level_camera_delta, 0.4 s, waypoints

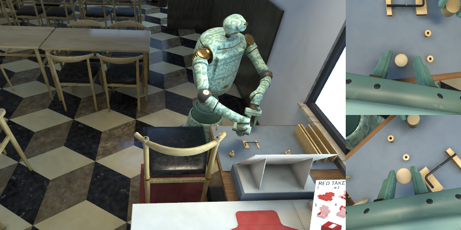R 522 1152 1195, 21 87 45, 91 -1 -41, 30. L 618 1165 1296, -11 86 -50, -97 1 23, 44. Base. Camera 1976, 3 65 76, 100 -5 0

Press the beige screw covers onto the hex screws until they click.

R500500500500500500490 L500532499500500500500 B500500500
